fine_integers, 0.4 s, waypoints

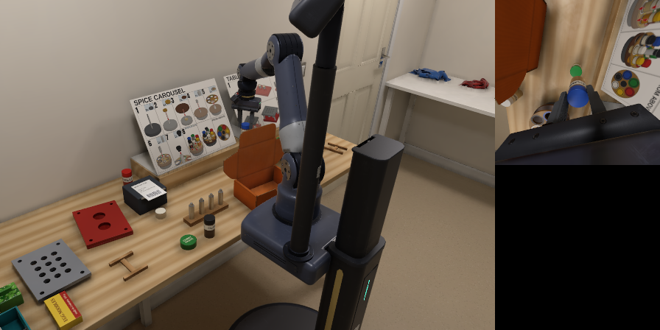R 499 -212 203, -1 0 -100, 90 43 -1, 37. Base. Camera -522 916 902, 57 -65 -50, -73 -68 5
49906,-21190,20287,-16696,-26515,93,3655,0,0,0

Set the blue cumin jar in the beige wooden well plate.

44205,-35019,19659,-20982,-23309,157,2540,2,-2,1
